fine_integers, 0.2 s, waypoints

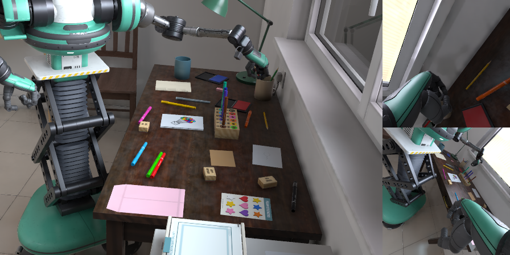R 349 -258 199, 0 -1 -100, -17 99 -1, 14, tips 18 26 107, 17 67 108, 7 43 74, -10 40 66, -22 39 59. L 319 698 165, -26 22 -94, -66 -75 0, 0, tips 17 -38 106, 19 -55 108, 6 -43 74, -10 -40 66, -21 -39 59. Base. Camera 1620 -511 780, -74 51 -44, 53 84 8
34917,-25845,19874,-2664,31300,-133,1439,1755,2599,10682,1717,6730,10786,661,4347,7430,-1011,4042,6574,-2176,3880,5913,31948,69784,16531,-27893,10558,4876,0,1737,-3773,10617,1871,-5452,10812,633,-4327,7381,-972,-4008,6618,-2142,-3909,5923,0,0,0

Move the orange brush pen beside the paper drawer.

34900,-25861,19879,-2662,31303,-134,1439,1755,2607,10681,1711,6676,10783,660,4355,7369,-1019,4049,6537,-2122,3898,5886,31930,69785,16525,-27902,10564,4878,0,1737,-3573,10617,1871,-5552,10812,625,-4350,7423,-975,-4014,6656,-2134,-3917,5908,14,-5,-3
